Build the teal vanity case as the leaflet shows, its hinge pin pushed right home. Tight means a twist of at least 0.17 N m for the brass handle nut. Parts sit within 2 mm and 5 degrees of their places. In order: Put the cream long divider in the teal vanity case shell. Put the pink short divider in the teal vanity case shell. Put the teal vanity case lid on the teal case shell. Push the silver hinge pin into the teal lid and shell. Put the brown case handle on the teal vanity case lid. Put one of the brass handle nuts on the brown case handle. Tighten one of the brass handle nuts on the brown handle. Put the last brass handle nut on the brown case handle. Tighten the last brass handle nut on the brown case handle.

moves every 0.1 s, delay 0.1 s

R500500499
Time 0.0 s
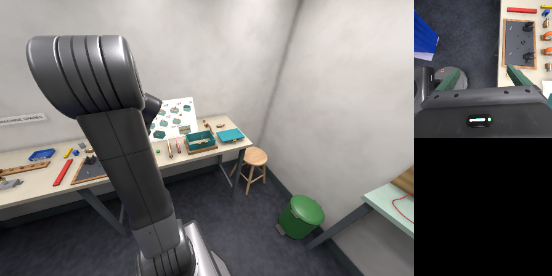C538 R412610367446581478455494589110e462516300

B504501500
B514502500
B528504500
B541506500
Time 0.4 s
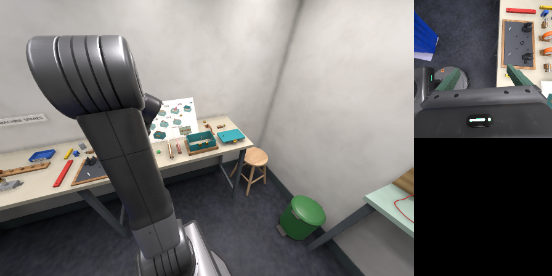C538 R410609368446581479455494589110e461516301

B551507500
B558508500
B562509500
B561509500
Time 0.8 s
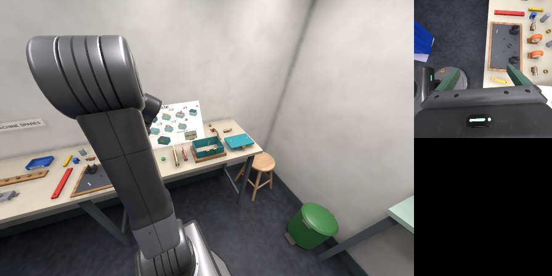C538 R408611370446581478455494589110e460518300

B557508500
B549507500
B539506500
B527504500
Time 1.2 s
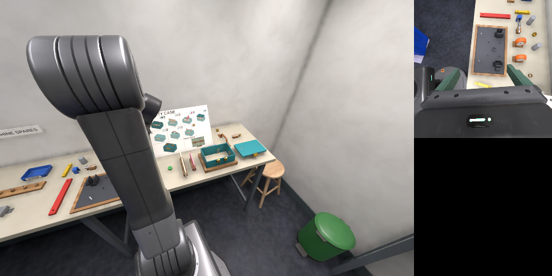C536 R411604368446581478455494589110e464510299

B513502500
hold
hold
hold
